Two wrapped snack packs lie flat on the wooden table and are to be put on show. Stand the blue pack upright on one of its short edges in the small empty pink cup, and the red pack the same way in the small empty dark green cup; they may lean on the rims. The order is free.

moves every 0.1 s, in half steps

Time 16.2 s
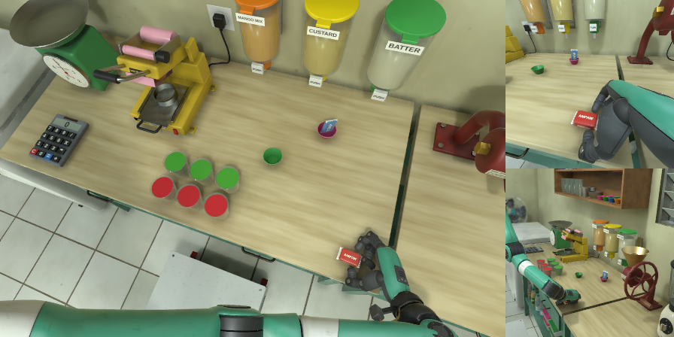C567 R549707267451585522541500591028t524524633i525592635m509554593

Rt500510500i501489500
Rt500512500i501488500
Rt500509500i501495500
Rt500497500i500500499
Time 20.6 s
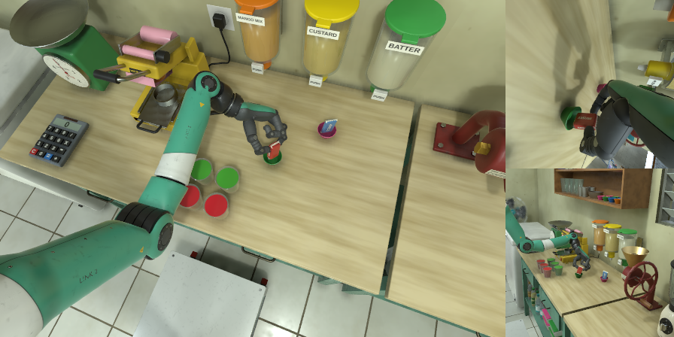C567 R500692344541554427574528562016t525532634i526581636m509556579

R500520500
R500514500
hold
hold
hold
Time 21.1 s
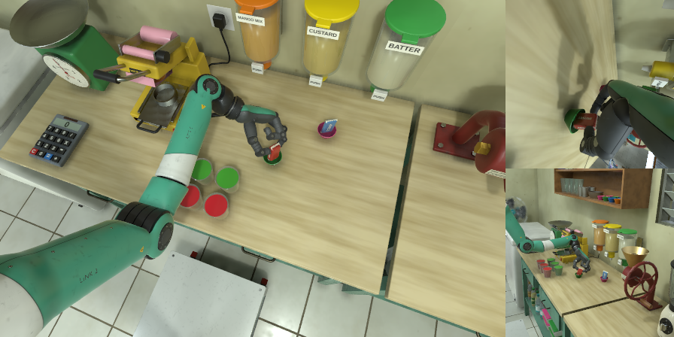C567 R500694344541554427574528562016t525532634i526581636m509556579

Rt500503499i501495498
Rt500501499i500498499
Rt500499500i500501500
Rt500498500i500501500
Rt500498500i500502500
Rt500497500i500502500
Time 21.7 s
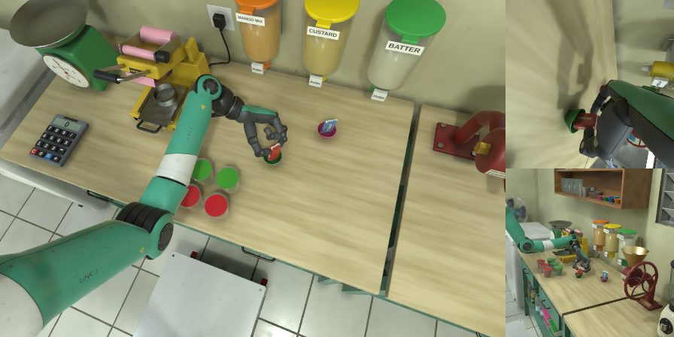C567 R500694344541554427573528562019t525530634i526584636m509556579

Rt500494500i499507499m500499502
Rt500492501i499509499m500499507
Rt500496499i499507499m500500507
Ri499503500m500500508
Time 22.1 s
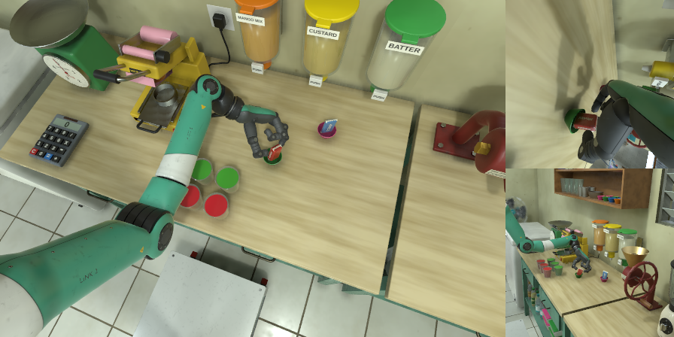C567 R500694344541554427574528562028t525524634i525591635m509554583

R499498502t500501499m500500507
R493490512m500499506
R486478525m500500504
R478464539
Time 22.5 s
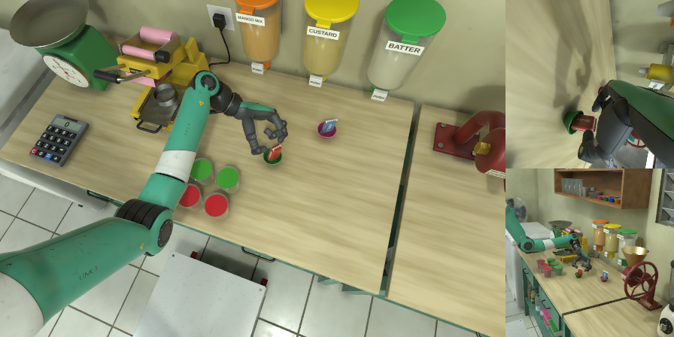C567 R498692346541554427573528562029t524524633i524593635m509554592

R473452547
R470444550
R474442545
R481452536
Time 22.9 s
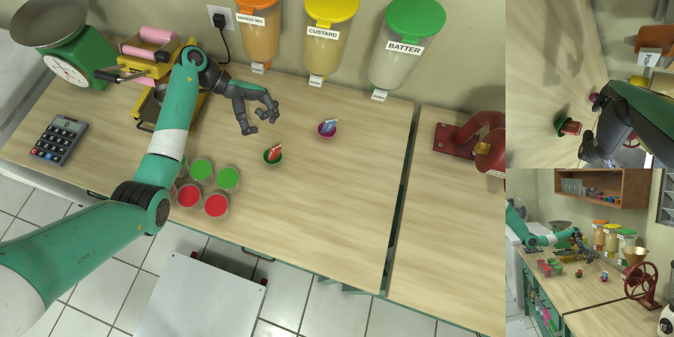C567 R492680357541554427573528562029t524524633i524592635m509554593

R488466523
R494484511
R498494503
hold
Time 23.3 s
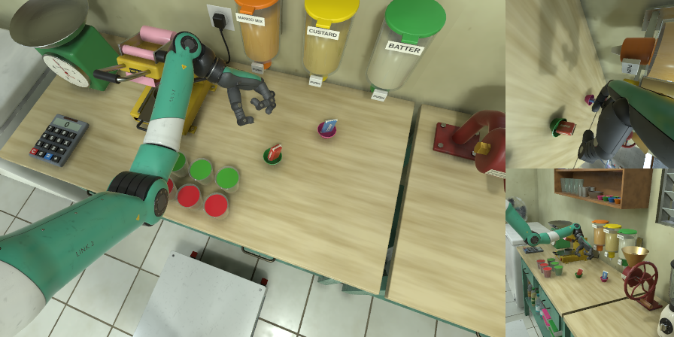C567 R491676360541554427573528562029t524524633i524592635m509554593

hold
hold
hold
hold
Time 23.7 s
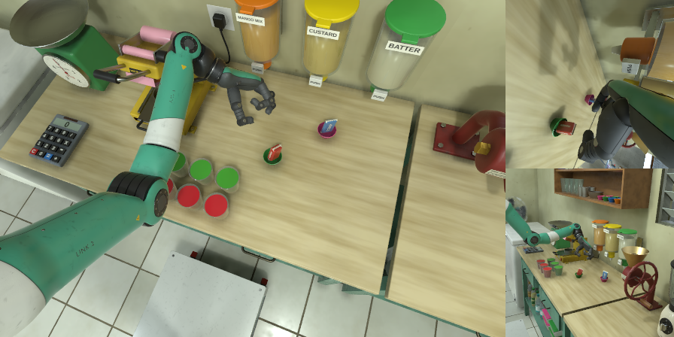C567 R491676360541554427574528562029t524524633i524593635m509554593

hold
hold
hold
hold
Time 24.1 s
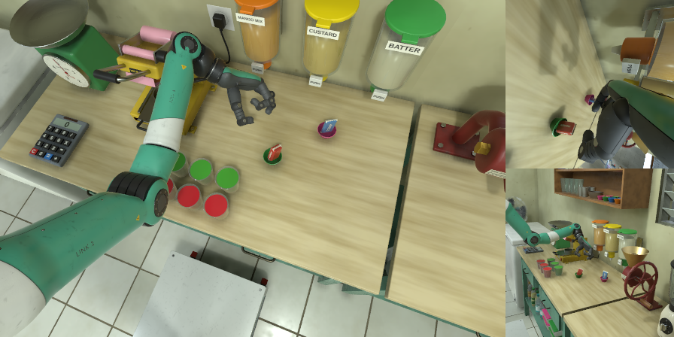C567 R491676360541554427574528562029t524524633i524593635m509554593

done
